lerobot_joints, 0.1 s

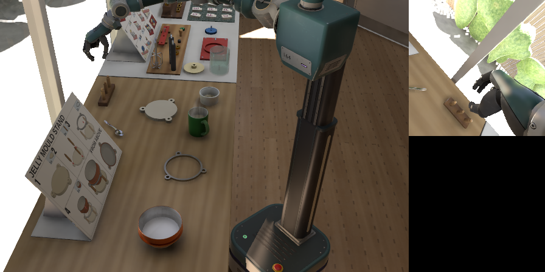R joints 48 86 -57 65 88 -44 5, 488 -675 224, 0 0 -100, 91 -42 0, 30, tips 15 25 124, 24 70 125, 6 69 125, -10 40 66, -21 39 60. Torso joints 844. Base. Camera 1177 898 1168, -48 -61 -63, -79 61 2
{"j1.pos": 47.7, "j2.pos": 85.6, "j3.pos": -56.6, "j4.pos": 64.9, "j5.pos": 87.8, "j6.pos": -43.6, "j7.pos": 4.6, "grip.pos": 31, "thumb_x.pos": 14.9, "thumb_y.pos": 24.6, "thumb_z.pos": 124.3, "index_x.pos": 23.6, "index_y.pos": 69.6, "index_z.pos": 125.4, "middle_x.pos": 6.0, "middle_y.pos": 69.0, "middle_z.pos": 125.4, "ring_x.pos": -9.9, "ring_y.pos": 39.9, "ring_z.pos": 66.0, "little_x.pos": -21.0, "little_y.pos": 38.8, "little_z.pos": 59.9, "t1.pos": 843.6, "forward.pos": 0.0, "left.pos": 0.0, "turn_left.pos": 0.0}

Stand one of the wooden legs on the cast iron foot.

{"j1.pos": 46.2, "j2.pos": 85.5, "j3.pos": -54.5, "j4.pos": 64.8, "j5.pos": 87.6, "j6.pos": -44.1, "j7.pos": 4.4, "grip.pos": 31, "thumb_x.pos": 15.1, "thumb_y.pos": 24.7, "thumb_z.pos": 124.4, "index_x.pos": 23.8, "index_y.pos": 69.5, "index_z.pos": 124.7, "middle_x.pos": 6.0, "middle_y.pos": 69.2, "middle_z.pos": 125.4, "ring_x.pos": -10.7, "ring_y.pos": 40.0, "ring_z.pos": 66.3, "little_x.pos": -20.7, "little_y.pos": 38.9, "little_z.pos": 60.1, "t1.pos": 814.7, "forward.pos": 0.0, "left.pos": 0.0, "turn_left.pos": 0.0}
